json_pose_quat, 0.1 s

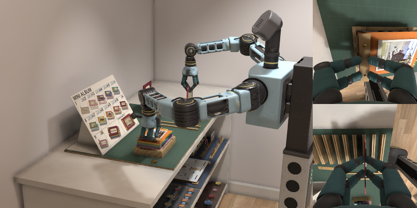R 561 -275 989, 0 0 -100, -99 -15 0, 0, tips 19 -5 129, 19 6 130, -19 6 130, -19 -5 130. L 491 266 902, 3 -17 -99, 14 -98 17, 9, tips 19 12 109, 19 -13 109, -19 -13 109, -19 13 109. Base. Camera -419 1804 1669, 47 -82 -32, -87 -50 0
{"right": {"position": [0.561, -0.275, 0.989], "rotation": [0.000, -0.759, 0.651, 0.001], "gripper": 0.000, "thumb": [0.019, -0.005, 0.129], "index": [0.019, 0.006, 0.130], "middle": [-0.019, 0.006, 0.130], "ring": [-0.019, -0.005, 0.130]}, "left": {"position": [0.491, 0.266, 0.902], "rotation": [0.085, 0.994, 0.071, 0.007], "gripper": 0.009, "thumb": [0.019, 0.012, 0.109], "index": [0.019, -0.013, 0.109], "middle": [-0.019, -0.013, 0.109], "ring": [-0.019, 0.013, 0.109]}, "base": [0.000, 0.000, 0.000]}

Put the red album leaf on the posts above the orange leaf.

{"right": {"position": [0.562, -0.275, 0.989], "thumb": [0.019, 0.017, 0.115], "index": [0.019, -0.029, 0.102], "middle": [-0.019, -0.030, 0.102], "ring": [-0.019, 0.030, 0.102]}, "left": {"position": [0.490, 0.265, 0.899], "gripper": 0.000, "thumb": [0.019, 0.010, 0.107], "index": [0.019, -0.009, 0.108], "middle": [-0.019, -0.009, 0.107], "ring": [-0.019, 0.009, 0.107]}}
